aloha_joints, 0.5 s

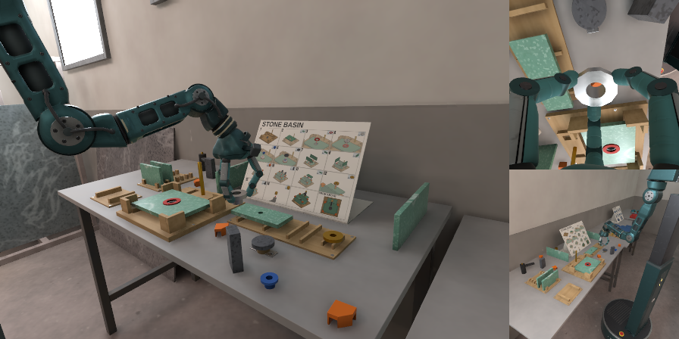R joints -4 8 97 -16 -67 -156, 490 -2 133, 0 -1 -100, -95 33 0, 44, tips 0 -29 152, 28 16 153, -27 15 152. Torso joints 831. Base. Camera 224 -661 383, 42 87 -26, 89 -45 -7
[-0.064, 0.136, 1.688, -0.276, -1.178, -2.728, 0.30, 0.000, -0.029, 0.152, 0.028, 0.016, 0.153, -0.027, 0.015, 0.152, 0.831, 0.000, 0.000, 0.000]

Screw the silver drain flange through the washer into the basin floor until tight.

[-0.449, 0.042, 1.738, -0.261, -1.127, -2.747, 0.20, 0.000, -0.007, 0.142, -0.001, -0.001, 0.137, 0.000, 0.004, 0.140, 0.831, 0.000, 0.000, 0.000]
